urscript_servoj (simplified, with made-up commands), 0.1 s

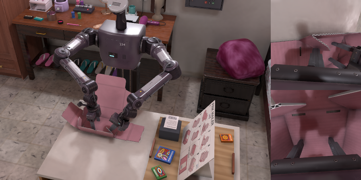R joints 93 15 -109 80 -68 9 66, 518 -29 15, 0 9 -100, -100 0 0, 70. L joints 95 37 -115 82 -41 30 -36, 559 88 43, 0 -57 -82, -1 -82 57, 0. Torso joints 727. Base. Camera 1827 581 1450, -75 -20 -63, -27 96 1
right: servoj([1.6286, 0.2658, -1.8949, 1.3885, -1.1891, 0.1490, 1.1451])
right: rq_move(94)
left: servoj([1.6582, 0.6517, -2.0087, 1.4355, -0.7096, 0.5244, -0.6308])
left: rq_move(255)
set_torso([0.727])
set_base([0.000, 0.000, 0.0000])

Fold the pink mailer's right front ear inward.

right: servoj([1.6077, 0.2643, -1.9057, 1.3755, -1.1629, 0.1387, 1.1334])
left: servoj([1.6564, 0.6451, -2.0101, 1.4229, -0.7099, 0.5311, -0.6334])
set_torso([0.726])
set_base([0.000, 0.000, 0.0005])
